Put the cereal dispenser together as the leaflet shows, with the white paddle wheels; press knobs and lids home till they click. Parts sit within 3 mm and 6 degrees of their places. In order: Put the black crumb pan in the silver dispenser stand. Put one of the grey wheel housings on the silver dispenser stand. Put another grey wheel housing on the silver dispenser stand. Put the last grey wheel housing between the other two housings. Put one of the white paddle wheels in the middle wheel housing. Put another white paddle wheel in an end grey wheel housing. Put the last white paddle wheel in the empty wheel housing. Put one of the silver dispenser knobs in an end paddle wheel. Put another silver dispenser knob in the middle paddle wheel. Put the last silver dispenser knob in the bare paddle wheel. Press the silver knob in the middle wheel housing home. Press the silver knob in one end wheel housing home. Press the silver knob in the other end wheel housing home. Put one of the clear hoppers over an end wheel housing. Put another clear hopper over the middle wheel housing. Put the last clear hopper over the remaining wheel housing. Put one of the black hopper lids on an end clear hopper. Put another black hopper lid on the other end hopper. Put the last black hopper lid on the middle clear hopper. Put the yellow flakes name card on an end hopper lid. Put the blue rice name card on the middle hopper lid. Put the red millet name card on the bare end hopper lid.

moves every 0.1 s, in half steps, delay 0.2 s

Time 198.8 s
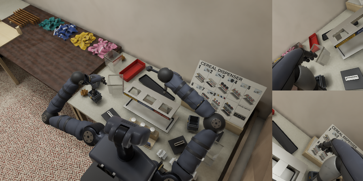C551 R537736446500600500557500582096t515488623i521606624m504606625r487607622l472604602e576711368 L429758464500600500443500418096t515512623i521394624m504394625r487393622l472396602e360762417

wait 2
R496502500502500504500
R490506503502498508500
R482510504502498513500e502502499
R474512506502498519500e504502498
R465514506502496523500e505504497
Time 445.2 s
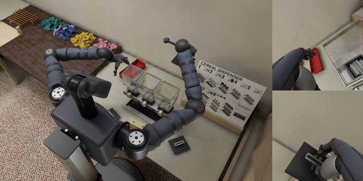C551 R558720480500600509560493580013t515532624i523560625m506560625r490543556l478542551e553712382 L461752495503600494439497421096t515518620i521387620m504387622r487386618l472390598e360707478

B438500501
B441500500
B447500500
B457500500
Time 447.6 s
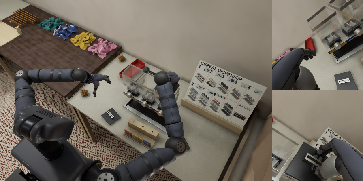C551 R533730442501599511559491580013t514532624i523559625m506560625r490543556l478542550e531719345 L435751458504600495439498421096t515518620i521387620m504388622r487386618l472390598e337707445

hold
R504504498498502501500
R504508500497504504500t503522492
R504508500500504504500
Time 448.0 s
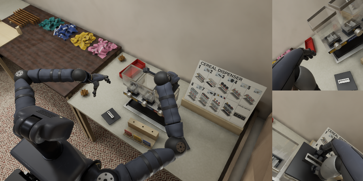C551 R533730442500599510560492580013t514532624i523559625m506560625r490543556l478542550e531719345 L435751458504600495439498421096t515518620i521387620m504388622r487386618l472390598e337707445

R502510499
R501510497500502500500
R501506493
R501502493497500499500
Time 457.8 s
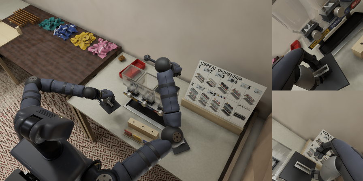C551 R534714443500600504562497579034t515522624i523571625m506571625r490540566l479539559e527708353 L444782457502600501425502433012t515470624i524443626m506442626r490458556l478458551e345719447

L529390504501492497500e522454509
L531390505501494497500
L533390509501494497500
L537392513501492497500
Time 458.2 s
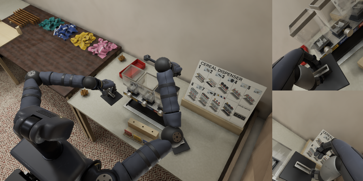C551 R534714443500600504562497579034t515522624i523571625m506571625r490540566l479539559e527708353 L451755458503600502430504429012t515470624i524443626m506442626r490458556l478458551e350710449

L540396519501492497500
L548402526501492497500e555452503
L556410533501492497500e564452500
L566422544501492497500e570458498
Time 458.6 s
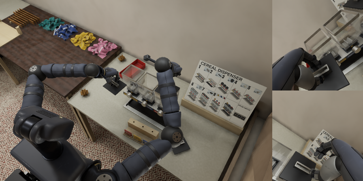C551 R534714443501600504562497579034t515522624i523571625m506571625r490540566l479539559e527708353 L458736461505600503434505425012t515470624i524443626m506442626r490458556l478458551e359700450

L573436551501494497500
L576454557501494497500
L577472558500494496500
L564496551500494496500
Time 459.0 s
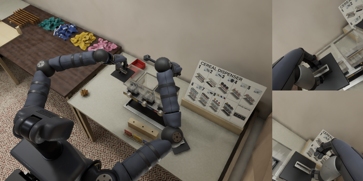C551 R534714443501600504562497579034t515522624i523571625m506571625r490540566l479539559e527707353 L476721473506600503438506422012t515470624i524443626m506442626r490458556l478458551e376693449

L547522537
L526540521502498499500
L509548509
L499538503
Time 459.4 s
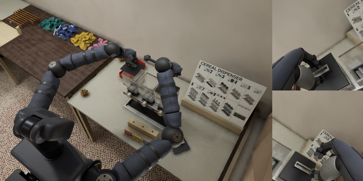C551 R534714443500600504562497579034t515522624i523571625m506571625r490540566l479539559e527707353 L485726480507600503440507420012t515470624i524443626m506442626r490458556l478458551e388695447

hold
L499502498
hold
hold
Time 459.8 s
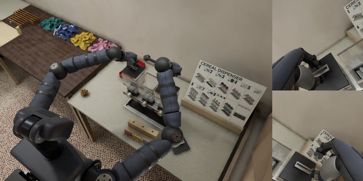C551 R534714443500600504562497579034t515522624i523571625m506571625r490540566l479539559e527707353 L485730481508600503440507420012t515470624i524443626m506442626r490458556l478458551e387698447

hold
L498500501
L499504503500498496500i497512495r500499500
L497508504499498494500
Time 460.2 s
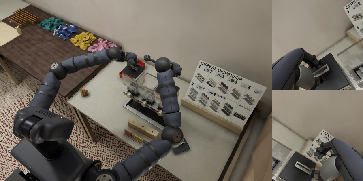C551 R534714443500600504562497579034t515522624i523571625m506571625r490540566l479539559e527707353 L485730481508600503440507420012t515470624i524443626m506442626r490458556l478458551e387698447

L496510502e490500503
L498508501
L495504498
L492502497
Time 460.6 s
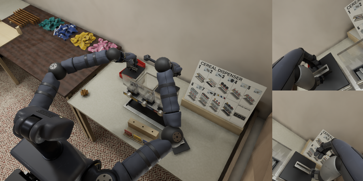C551 R534714443500600504562497579034t515522624i523571625m506571625r490540566l479539559e527707353 L484732481511599503441509420012t515470624i524443625m506442626r490457556l478458551e385699448

L497502499500500504500
L502502499498500510500
L504504500499500512500
L504504500498500510500
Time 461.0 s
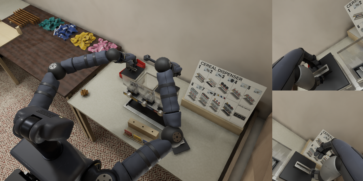C551 R534714443501600504562497579034t515522624i523571625m506571625r490540566l479539559e527707352 L484733481507600502441506420012t515470624i524443625m506442626r490457556l478458551e386699448

L504506500
L503506501
L500510500
L500510500
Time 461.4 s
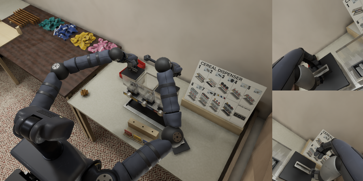C551 R534714443500600504562497579034t515522624i523571625m506571625r490540566l479539559e527707353 L485734481503600501440503420012t515470624i524443625m506442626r490457556l478458551e389698447

L500514500
L500518500
L500524500
L500528500499500503500
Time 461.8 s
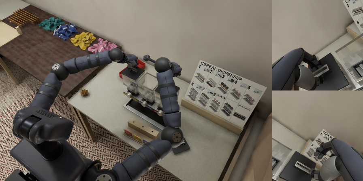C551 R534714442501600504562497579034t515522624i523571625m506571625r490540566l479539559e527707353 L485734481504600502441504420012t514470624i524443625m505443625r490457556l478458551e389699447

L500532500
L500536500
L500540500
L498544501
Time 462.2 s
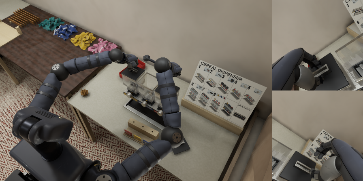C551 R534714442501600504562497579034t515522624i523571625m506571625r490540566l479539559e527707352 L485735481504600503441504420012t514470624i524443625m505443625r490457556l478458551e389699447

L498546501
L500550500
L503502505500500500500
hold
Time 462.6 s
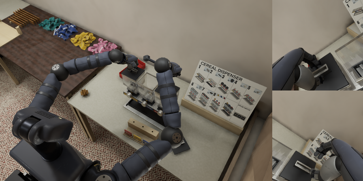C551 R534713442501600504562496579034t515522624i523571625m506571625r490540566l479539559e527707352 L485736481504600503441505420012t514470624i524443625m505443624r490457556l478458551e389700447

hold
hold
hold
hold
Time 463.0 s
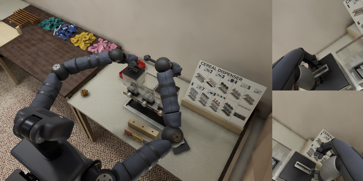C551 R534714442500600504562497579034t515522624i523571625m506571625r490540566l479539559e527707353 L485735481504600503440505420012t514470624i524443625m505443625r490457556l478458551e389700447

L502508504t502480494i498509497m500509496
Lt501492498i499504499m500504498
Lt500501500i500499500m500499500
L500506500t500502500i500498500m500498500
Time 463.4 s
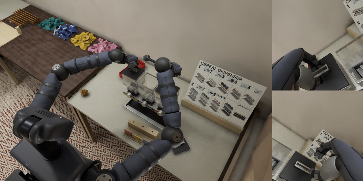C551 R534714443501600504562497579034t515522624i523571625m506571625r490540566l479539559e527707352 L485735481504600503441505420013t514471624i523443625m506443625r490457556l478458551e389700447

R501502502 Lt500502500i500497500m500497500
Lt500503500i500496500m500496500
Lt501508500i500488500m500488500r500502503l501502502
Lt501508500r500503504l501502503
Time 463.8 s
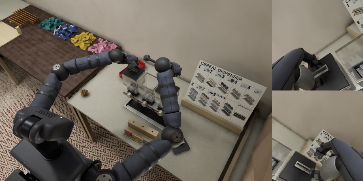C551 R534714443500600504562497579034t515522624i523571625m506571625r490540566l479539559e527707353 L485735481504600503441505420021t514475624i523439625m506439625r490457556l478458551e389700447

Lt501508500i500492500r500502506l500502505
Lt501506500l500501504
R505506493500498500500t500497500i500503500m500503500 L500488500
R516516479500492500500 L500470500m501499500r500500502l501500502
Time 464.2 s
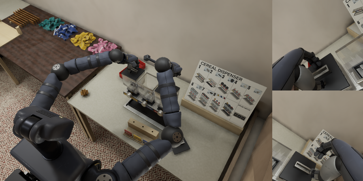C551 R534714443500600504562497579034t515522624i523571625m506571625r490540566l479539559e527707353 L485736481504600503441505420038t515482624i524429625m506429625r490460562l478461556e389700447

R529532459500484500500 L499446498500500500500t500497500r500500502
R540548441500478500500m500501500 L496430495t500494500r500500502l501500502
R547562431500474500500 L485434487r500500502
R548570428500470500500 L468456480l500500501e469474504
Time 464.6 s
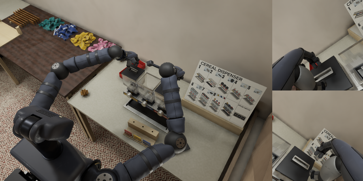C551 R540721435500600504553497585040t515519624i523574625m506574625r490540566l479539559e532714343 L484726482504600503441505420038t516482624i524429625m507428625r490460564l479461558e390696446

R541578434500468500500 L444486471e443488512
R533584440497468499500 L422510462e417506516
R526590443497468499500 L411526454e407514514
R520596448500468500500 L410532452e409516508
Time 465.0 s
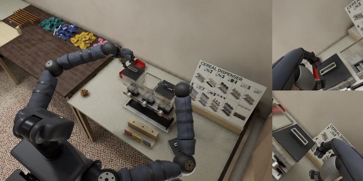C551 R550740419500600503530497595040t515519624i523574625m506574625r490540566l479539559e538725324 L471722474504600503441505420035t516479624i524429625m507428625r490460566l479461559e378693448

R515600453500470500500 L422532458e419516503
R511602457497470499500 L442526466
R506606462497468499500 L465516479
R505608464498468501500 L485508492
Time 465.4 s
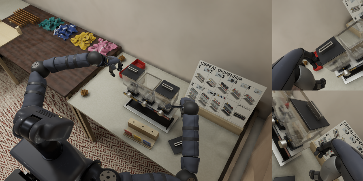C551 R552761409500600502507498600040t515519624i523574625m506574625r490540566l479539559e538733310 L456728466505600503441505420035t516479624i524429625m507428625r490460566l479461559e361696449

R506606466498470501500 L497502499
R504606467500472500500
R500606469499472498500e489528481
R500608469497474499500e487528491
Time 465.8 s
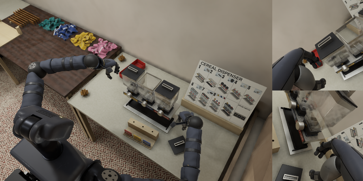C551 R553781403499600501487499599040t515519624i523574625m506574625r490540566l479539559e536741303 L456728465504600503441505420035t516479624i524429625m507428625r490460566l479461559e359697449

R501606475497476499500e485530501
R499606480500480500500
R500590487500488500500
R499570494
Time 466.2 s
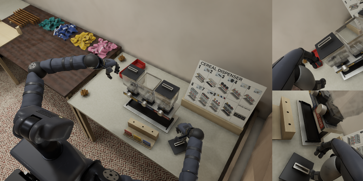C551 R553804397500600500470500595040t515519624i523574625m506574625r490540566l479539559e533747303 L456728465504600503441505420035t516479624i524429625m507428625r490460566l479461559e359697449

R499542498
hold
R500502500
hold
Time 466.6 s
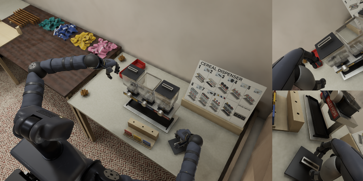C551 R553815396500600500468500595040t515519624i523574625m506574625r490540566l479539559e531751305 L456728465504600503441505420035t516479624i524429625m507428625r490460566l479461559e359697449

hold
R502512499502498499500t500505500i500495500m500495500
R502524499
R502530499t500505500i500495500m500495500
R502530499t500504500i500495500m500495500
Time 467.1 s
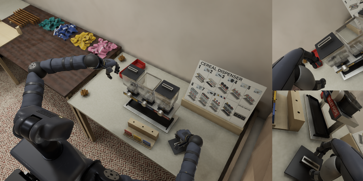C551 R553818396500600501467499594032t515523624i523570625m506570625r490540566l479539559e530753305 L456728465504600503441505420035t516479624i524429625m507428625r490460566l479461559e359697449

R500532500t500504500i500495500m500495500
R498528501t500504500i500495500m500495500
R500516500t500504500i500501500m500501500
Rt500504500i500502500m500502500
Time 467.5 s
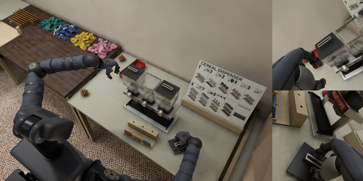C551 R554824396500600501467499594023t515527624i523565625m506565625r490540566l479539559e528755308 L456728465504600503441505420035t516479624i524429625m507428625r490460566l479461559e359697449

Rt500504500
R499500498t500504500
Rt500504500
Rt500504500
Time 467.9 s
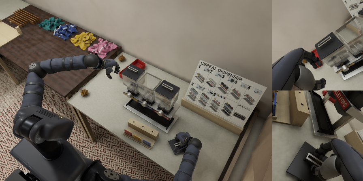C551 R554824396500600501467499595020t515532624i524567625m506567625r490540566l479539559e528755308 L456728465504600503441505420035t516479624i524429625m507428625r490460566l479461559e359697449

Rt500502500
Rt500504498i500497499m500497499r500500499
Rt501512496i499493499m500493498r500500497l500500498
Rt502519492i499489497m499489496
Rt502520492r500500497l500500497
Ri499490497r500500497
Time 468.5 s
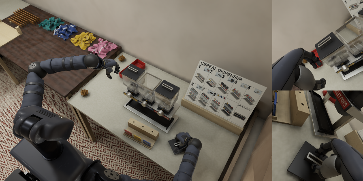C551 R554825396500600501467499595013t516536624i523565625m506565625r490540564l479539558e528756308 L456728465504600503441505420035t516479624i524429625m507428625r490460566l479461559e359697449

R500496500m500490496r500500497l501501498
R500478500r500500497l501501498
R498456501r500500497l500501498
R490428503500504500500
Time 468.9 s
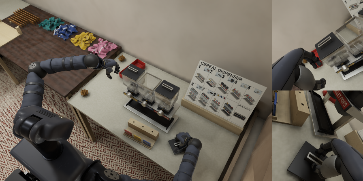C551 R554824396500600501467499595013t516537623i524565625m506565625r490540561l479540555e528755307 L456728465504600503441505420035t516479624i524429625m507428625r490460566l479461559e359697449

R478406504500508500500r500501497l500500498
R464396508500514500500e523456460
R454396511500518500500l500501498
R448400512500520500500r499501499
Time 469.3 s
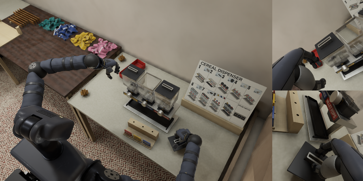C551 R550808397500600501471499596013t516537623i524565625m506565625r491541558l479541553e532748300 L456728465504600503441505420035t516479624i524429625m507428625r490460566l479461559e359697449

R443402512501520502500
R443404514501522502500
R443402514501522502500r500502499
R443402514501522502500
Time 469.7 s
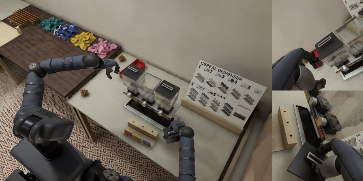C551 R539786399501600501486499599013t516537623i524565625m506565625r490542556l478542551e535741297 L456728465504600503441505420035t516479624i524429625m507428625r490460566l479461559e359697449

R443404516501522502500
R442404521501524502500
R442404523501524502500
R444406527500524500500
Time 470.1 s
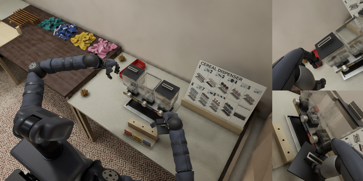C551 R527765403501600502502498600013t516537623i524565625m506565625r490543556l478542551e537738303 L456728465504600503441505420035t516479624i524429625m507428625r490460566l479461559e359697449

R446406530500524500500
R450406539503524501500
R455408548503524501500
R462414560501524502500
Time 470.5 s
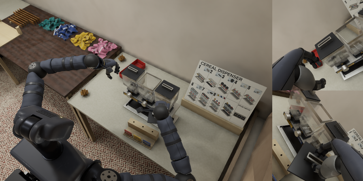C551 R514743410501600503523497597013t516537623i524565625m506565625r490543556l478542551e537733320 L456728465504600503441505420035t516479624i524429625m507428625r490460566l479461559e359697449

R468422573501524502500
R479434586501522502500
R488444595503522501500
R496458602503522501500
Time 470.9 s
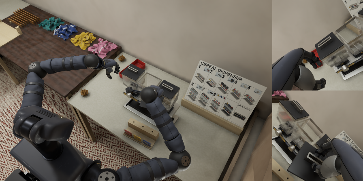C551 R507726425500600504539497592013t516537623i524565625m506565625r490543556l478542551e532723343 L456728465504600503441505420035t516479624i524429625m507428625r490460566l479461559e359697449

R502470606503520501500
R507486607504520503500e445462571
R507502603504518503500e446468559
R509522582503514501500
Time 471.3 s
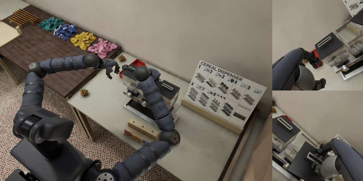C551 R507719448499600504553497585013t516537623i524565625m506565625r490543556l478542551e520713360 L456728465504600503441505420035t516479624i524429625m507428625r490460566l479461559e359697449

R507536556504510500500
R507548528
R503548507
R504530498
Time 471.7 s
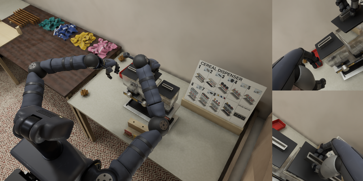C551 R508724461498600506560496580013t516537623i524565625m506565625r490543556l478542551e513712367 L455728466504600503441505420035t516479624i524429625m507428625r490460566l479461559e359697449

hold
R500500500t501518493i498489496
hold
hold
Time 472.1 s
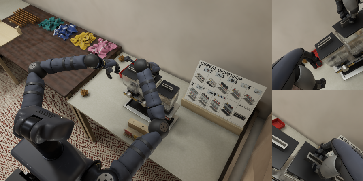C551 R509730461499600507560496580013t516537623i524565625m506565625r490543556l478542551e514715366 L456728465504600503441505420035t516479624i524429625m507428625r490460566l479461559e359697449

R499504498502500499500
R496506497505500497500
R496508495507500497500
R496508497505500497500
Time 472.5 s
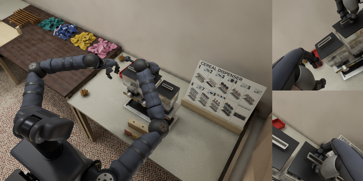C551 R508730461500600508560494580013t515537623i523564625m506564625r490543556l478542551e514716366 L456728465504600503441505420035t516479624i524429625m507428625r490460566l479461559e359697449

R497510499
R499510498
R500506496
R500502491
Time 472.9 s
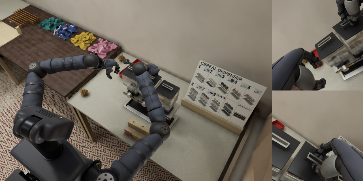C551 R508732461501599511560491580013t515537623i523564625m506564625r490543556l478542551e515719365 L456728465504600503441505420035t516479624i524429625m507428625r490460566l479461559e359697449

R499502494497500499500
R500502500491500500500
R500502504488498499500
R498504505490498498500
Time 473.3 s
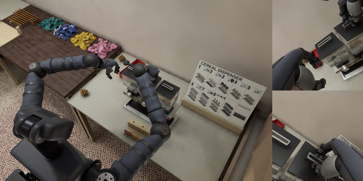C551 R508733460501600508560493580013t515537623i523564625m506564625r490543556l478542551e515718365 L456728465504600503441505420035t516479624i524429625m507428625r490460566l479461559e359697449

R497506504495500498500
R499506503
R500508500
R500510500
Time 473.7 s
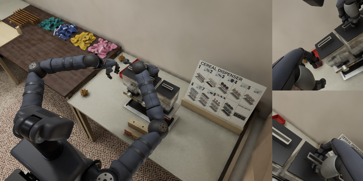C551 R508734461502600503559496581013t515537623i523564625m506564625r490543556l478542551e513717367 L456728465504600503441505420035t516479624i524429625m507428625r490460566l479461559e359697449

R500512500
R500518500
R500522500498500501500
R500526500
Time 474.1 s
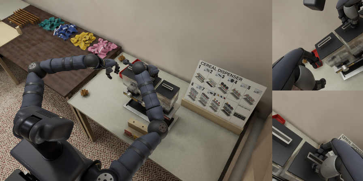C551 R508735461502600504559496581012t515537623i523564625m506564625r490543556l478542551e513718367 L455728465504600503441505420035t516479624i524429625m507428625r490460566l479461559e359697449

R501530502
R503534501
R503538501t502519493i499490498
R500540500
